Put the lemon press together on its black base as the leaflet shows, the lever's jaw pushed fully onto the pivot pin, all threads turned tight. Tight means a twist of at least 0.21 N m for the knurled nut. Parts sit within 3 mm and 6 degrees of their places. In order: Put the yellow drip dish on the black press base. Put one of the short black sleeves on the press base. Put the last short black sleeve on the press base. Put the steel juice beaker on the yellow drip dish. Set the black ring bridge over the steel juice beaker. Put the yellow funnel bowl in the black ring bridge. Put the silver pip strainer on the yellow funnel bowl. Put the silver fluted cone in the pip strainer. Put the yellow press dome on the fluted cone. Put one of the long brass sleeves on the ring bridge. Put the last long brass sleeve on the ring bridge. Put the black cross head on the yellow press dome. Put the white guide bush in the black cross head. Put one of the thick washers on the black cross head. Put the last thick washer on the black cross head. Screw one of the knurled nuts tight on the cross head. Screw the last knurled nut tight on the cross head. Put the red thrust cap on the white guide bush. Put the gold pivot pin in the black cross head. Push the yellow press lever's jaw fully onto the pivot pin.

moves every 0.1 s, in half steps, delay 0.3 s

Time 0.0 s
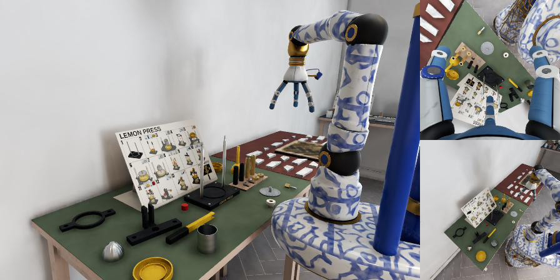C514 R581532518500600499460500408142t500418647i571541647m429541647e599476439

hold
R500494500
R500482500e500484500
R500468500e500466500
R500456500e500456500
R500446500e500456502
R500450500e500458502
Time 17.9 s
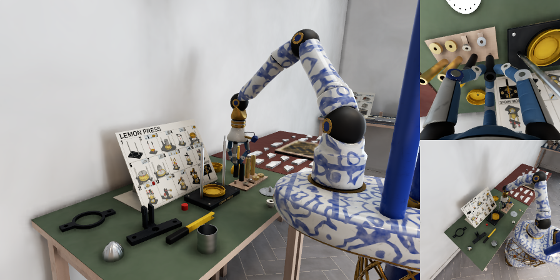C514 R531595537500600499402500478015t500484646i514508647m486507646e581477504

R502430498m514494493e522470473
R500410498e526464463
R500396498e523462457
R498388498e519464452
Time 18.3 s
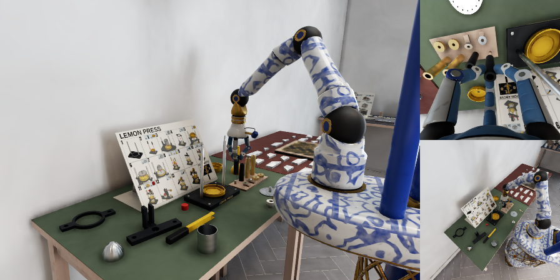C514 R531588537500600499402500479015t500484646i514508647m486507646e583474502

R498384498e515466452
R495386493e509470455
R481394477498498500500e500476458
R464408458498496500500e492480460
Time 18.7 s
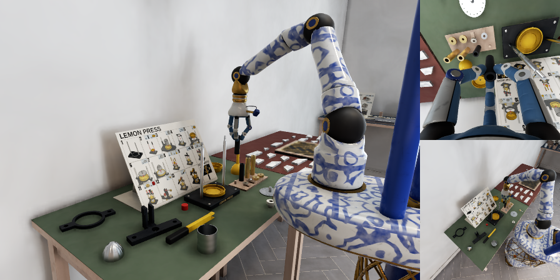C514 R531565537500600500402500479015t500484646i514508647m486508646e588466492

R445436435498494498500e483486467
R431464421498492498500e477492478
R426484414498490500500e474498486
R426492412498490500500
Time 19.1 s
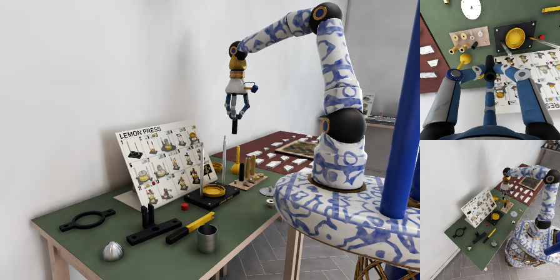C514 R526543530500600500403500477015t500484646i514508647m486508646e588460482

R426496412498490500500
R426496414498490500500
R431496421498492502500
R442498430498494502500
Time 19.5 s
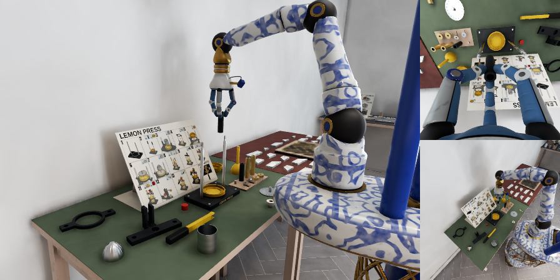C514 R510540511501600499405501470015t500484646i514508647m486508646e582459478

R464512456500496500500
R483522481
R495518495500498502500
hold
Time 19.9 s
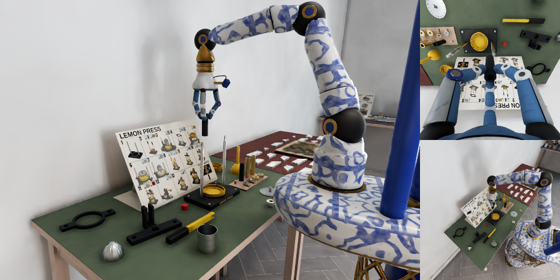C514 R496540495502600498407501465015t500484646i514508647m486508646e574461478

hold
hold
hold
R504512501498500500500
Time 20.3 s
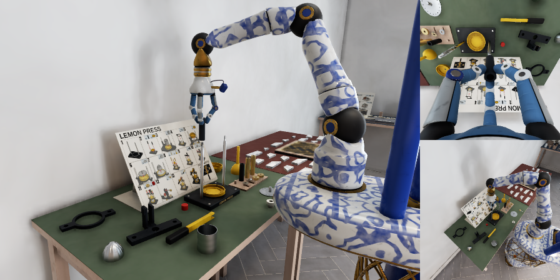C514 R495543494501600499407501463015t500484646i514508647m486508646e572462478

R504526503498500502500
R504532503i485492491m514495493
R502534500
R500542500
R500552500502500500500e489512519
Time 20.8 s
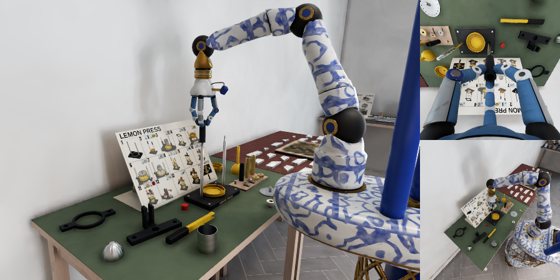C514 R495546494501600498407500463015t500484646i514508647m486508646e572462479

R500558498512500498500
R499558494525500496500
R497558491533500495500
R499558494535500495500
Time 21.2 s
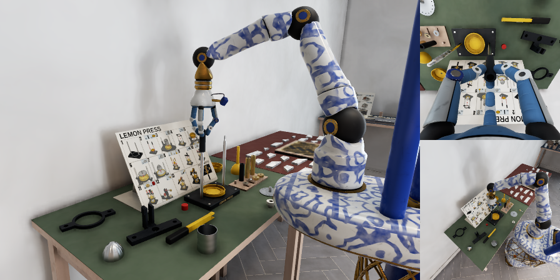C514 R495555494500600498407500463015t500484646i514508646m487508646e571464482

R499558494535500497500
R499558494537500496500i487493493
R499558494537500496500
R499558494535500495500
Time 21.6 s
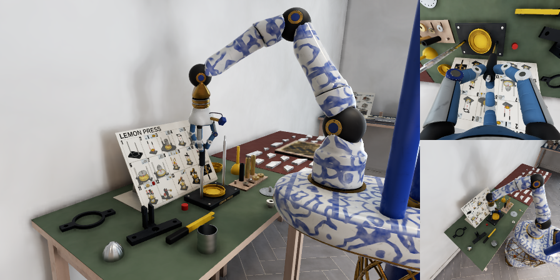C514 R495569494504598520407511465015t500484646i513508646m486508647e563465478

R499564496531500497500t500507497i492498498m512495494
R498570498527500498500m512494494e435546488
R500572498516500498500m513494493
R500568500t500508496i490497496m512494493
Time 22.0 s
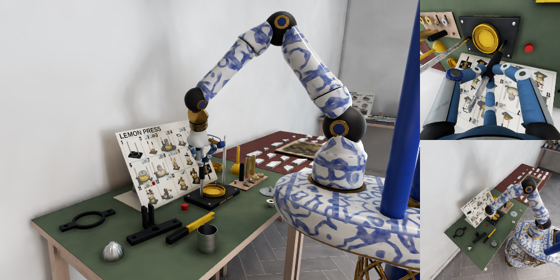C514 R495581493508589544408523469016t500483646i513506645m485509648e550470472

R500554500t500509496i489495495m513493493
R500538500
R500520502t500508496i490496496m512494493
hold
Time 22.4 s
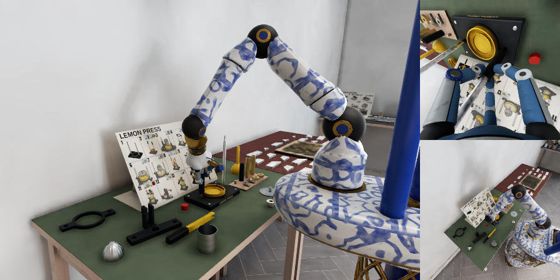C514 R495596492509583555408528472018t500483647i514508646m485509648e538480471

Rt500510495i490496496m516494492
R502504502t500511495i489495495m518494491
Rt500509496i491496496m514495493
Rt500503499i497498499m505498498
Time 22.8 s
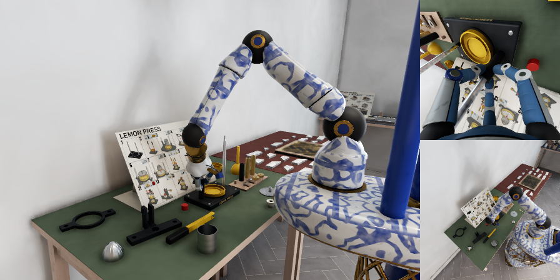C514 R495601492509583555408528472018t500482647i513508645m483508647e536483471

R500502502t500499500i501500500m499500500
R500500500t500498500
R500496498t500498500i502501500m499501500
R500482488t500498500i503502500m498501500
R497462479t500495500i506504501m495503500
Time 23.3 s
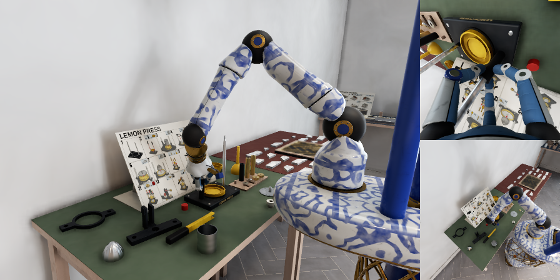C514 R495601492509583555408528472019t500481647i513507645m482508647e536483471

R497434479t500494500i507505501m495504499
R498410484i506504501
R499392492t500498500m499502500
R500384498i502501500m500501500e562448491
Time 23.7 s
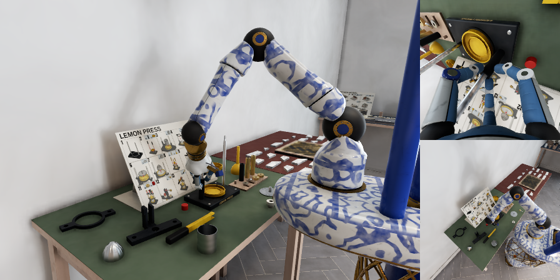C514 R495597490509583555408528472026t500478647i517509646m480510647e537480470

R503382505498502500500e566452490
R510384516496502499500e569456486
R527400536490504502500
R547426564483508506500
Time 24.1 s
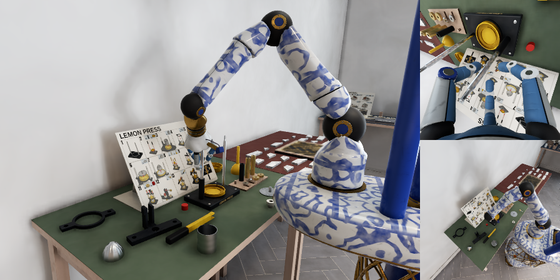C514 R494575488508583555408528472036t500473647i522513647m477513647e549469466

R562462584479510507500
R570492596476510509500
R572506600474510508500
R574510600474512508500
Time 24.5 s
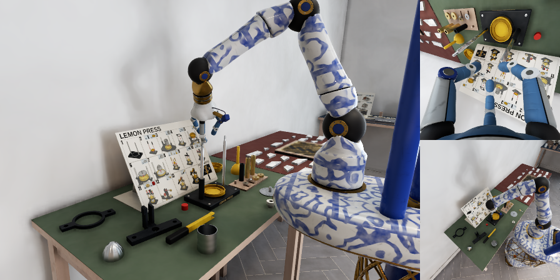C514 R500554495508588548407523473037t500473647i523513646m477513647e567459464

R572512598475512506500
R572512598475512506500
R572514598475512506500
R572520596475510506500e525524573
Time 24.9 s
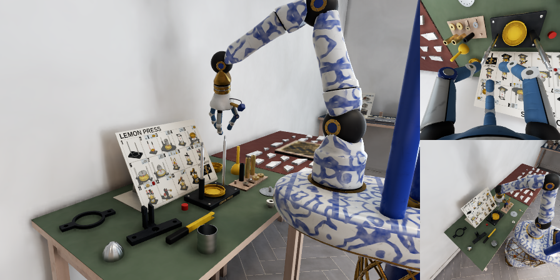C514 R516554516505595530403512477037t500473647i523513646m477513647e578456466

R566542587477510505500
R554568573481508503500
R534594546488506502500
R517610521
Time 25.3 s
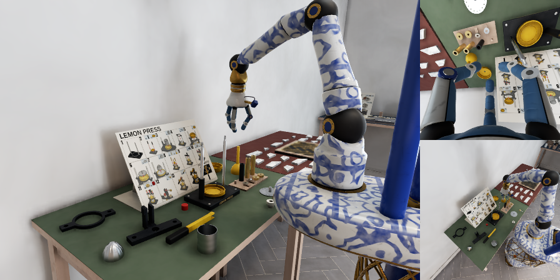C514 R531558536502600510401503484037t500473647i523513646m477513647e583459479

R505610505
R500598500
R498574498
R498548498
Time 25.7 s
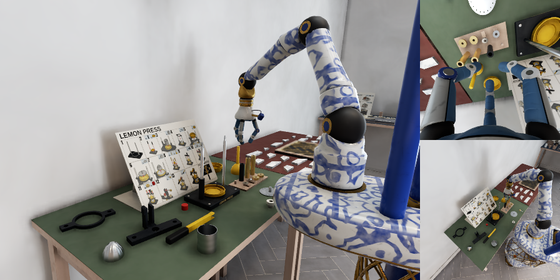C514 R540577547500600499401500489037t500473647i523513646m477513647e584469496

R500522498
hold
R498500500
hold
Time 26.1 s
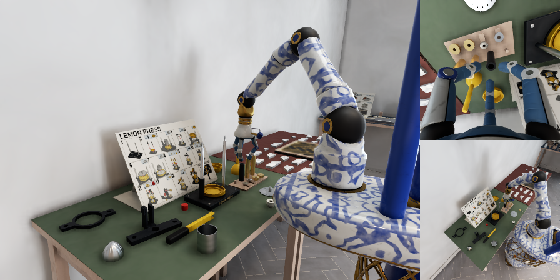C514 R540594547500600499401500489037t500473647i523513646m477513647e581476503

hold
hold
R498516500t500506500i496497500m505498500
R496534499
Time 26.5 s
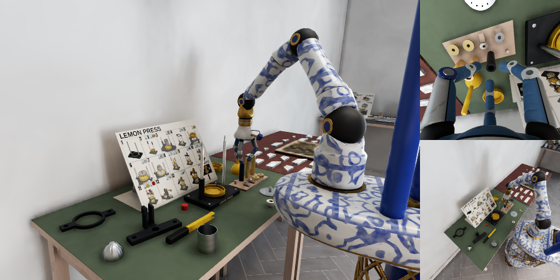C514 R540595547500600500401500489037t500473647i523513646m477513647e580476503

R496538499t500506500i496498500m505497500
R498532500t500506500i496498500m504497500
R500516500t500506500i496498500m504497500
R500506500t500506500i496498500m505497500
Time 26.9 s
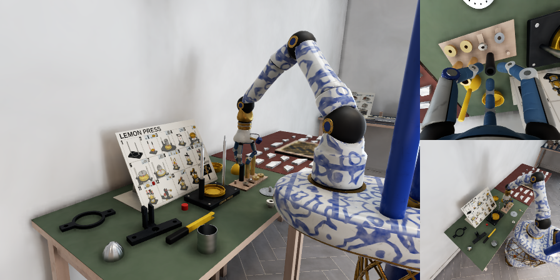C514 R539599547500600500401500489028t500479647i520511647m481512647e579478505

Rt500506500i496497500m505497500
Rt500502499i499499499m502499499
Rt500505497i494496497m507496496
Rt500509495i489494494m512493493
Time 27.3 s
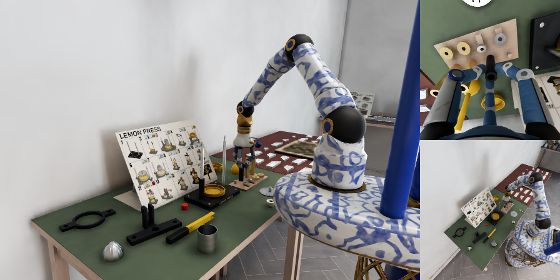C514 R539603547500600500401500489018t500485647i516509647m485509647e578480506

R500496500t500512494i486492492m514492492
R500482500
R500466500t500510495
R500462498i487493493
R500466500
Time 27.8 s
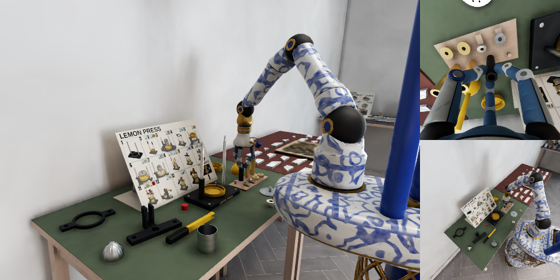C514 R539602547500600500401500489015t500486646i515509646m486508646e578480506

R500482500
R500494500
R500498500498500498500
hold
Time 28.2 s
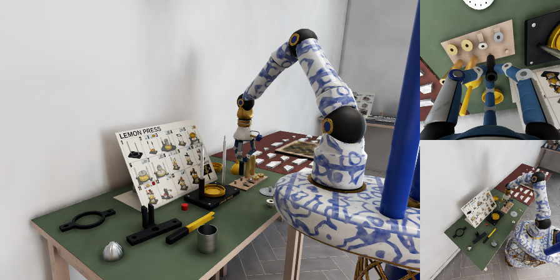C514 R539595547500600500401500489015t500486646i515509646m486508646e579476503

R500500500500500500500
hold
hold
R500478500
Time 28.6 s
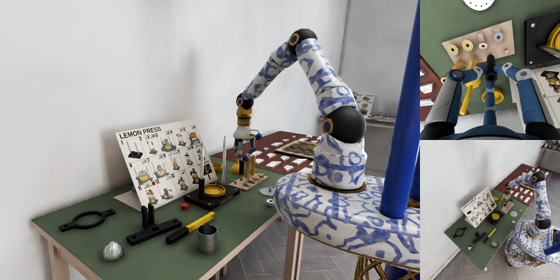C514 R539594547501600499401501489015t500486646i515509646m486508646e579476503

R500454500
R500424498
R498402498
R493390491500498500500e523462455
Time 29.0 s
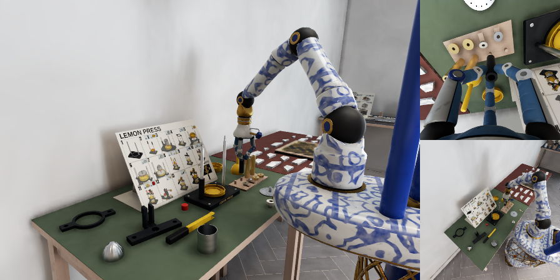C514 R539591547501600500401501489015t500486646i515509646m486508646e580475502

R485386479500494500500
R471392463498488500500
R455402449498484502500
R443416437500480502500
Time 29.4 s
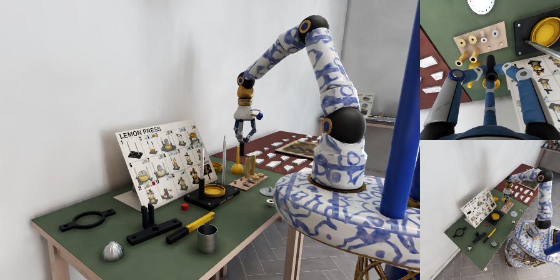C514 R538570546500600500401500488015t500486646i515509646m486508646e584467493

R438426428500478502500
R440434428498478502500
R447446437498480502500
R464478458500488500500
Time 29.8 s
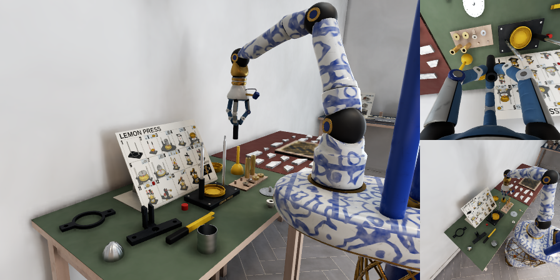C514 R528549534499600500403499475015t500486646i515509646m486508646e584460481

R483508479500494500500
R493514493
hold
R500500500
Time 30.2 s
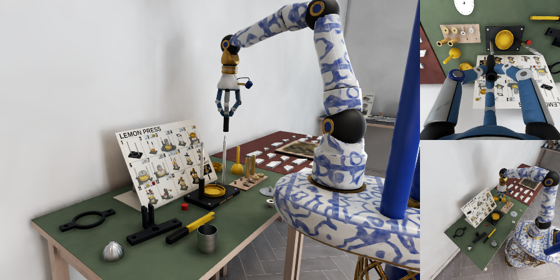C514 R518541522499600500407499464015t500486646i515509646m486508646e582458475

hold
hold
R500512500
R500526500
R500534500
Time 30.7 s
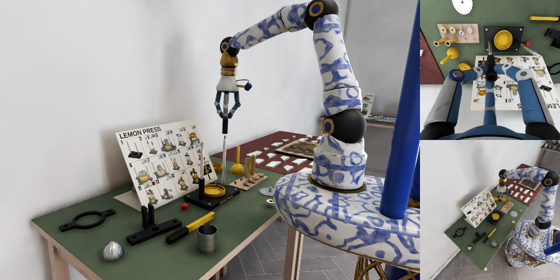C514 R518543522499600500407499463015t500486646i515509646m486508646e582458475

R500536500
R500544500
R500552500502500498500
R500556498512500498500
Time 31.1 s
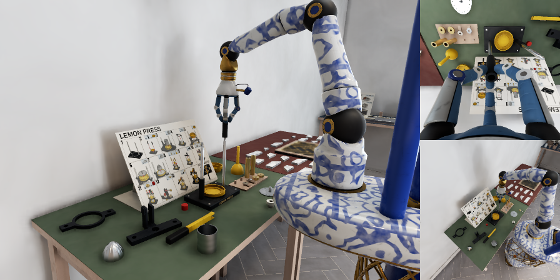C514 R518548522499600500407498463015t500486646i515509646m486508646e581459476

R501560496527500496500
R501558494533500495500
R499558494535500495500
R499558494535500495500i488494494m515492492
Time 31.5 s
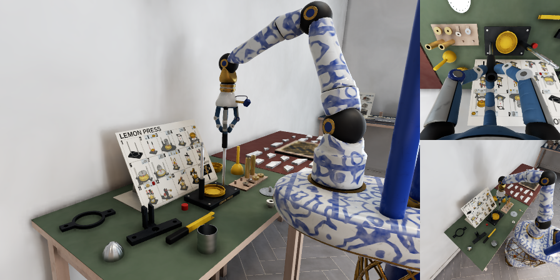C514 R518559522500600503407501463015t500486646i515509646m486508646e579460479

R499558494537500496500
R499558494537500496500t500509496i491496497m514493493
R499558496535500495500t500507497i493497498m512494494e438522493
R499562496531500497500m513495493e433530500
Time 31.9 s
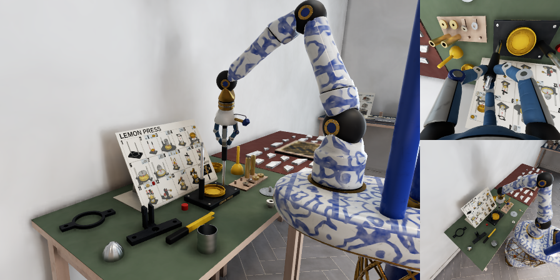C514 R518572521504596528407514465015t500486646i514508645m485508647e573461475

R498568498525500498500i491497497m514494492e429538503
R498572500516500500500e434544510
R498568500
R498554500m515495492
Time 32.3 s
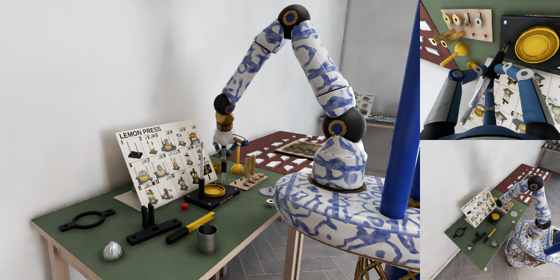C514 R518585520507586550408525469017t500486647i516509646m483508648e560465474

R498536502
R498518502i489496496m516495492
Rt500509496i487495495m518495491
Rt500510495i486494494m520495490
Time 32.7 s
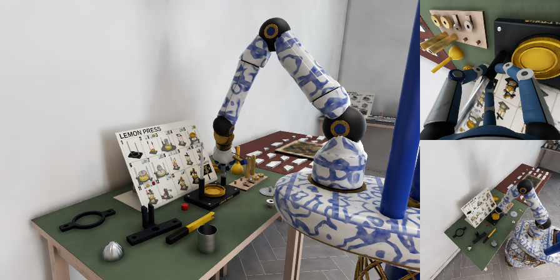C514 R518599520507583556408527471018t500486647i516510646m483508648e548474477

Rt500511495m520496490
Rt500508496i489495495m515495493
Rt500503499i496498499m505499498
R498502500t500499500i501500500m499500500
R498500500t500499500i501501500m499501500
R498496498500500498500t500498500i503502500m499501500
R500480488t500498499i503502500m499501499
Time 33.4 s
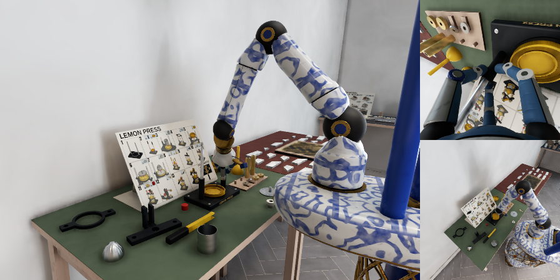C514 R518601520507583556408527471019t500485647i516509646m482507647e547475477

R499462478t500493499i505503500m496503499
R499434478t500487499i509506500m492506499
R498408484t500483499i513508500m489509499
R500392488t500483500i516509501m487510500
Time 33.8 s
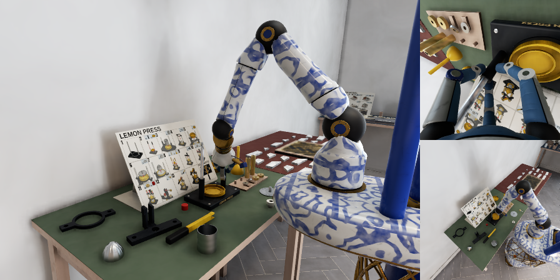C514 R517600519507582556408528471025t500482647i518511646m480509647e547474476

R498386484498502500500t500487500i514508500m489508500
R492402456492500501500i508504500
R487426423484500502500i502501500
R483458400480500501500
